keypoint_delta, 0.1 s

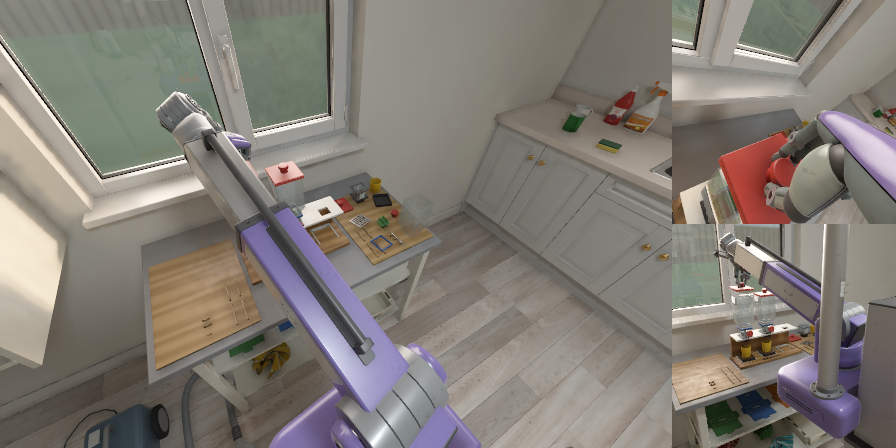R -283 428 653, -4 100 3, 47 -1 89, 20, tips 16 26 122, 24 62 123, 6 61 123, -8 29 64, -17 31 56. Base. Camera 874, 0 71 71, 100 0 0

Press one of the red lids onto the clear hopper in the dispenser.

R501524506512500508500501481t501515496i499493498m500493497r500500499l500500501 B500500500
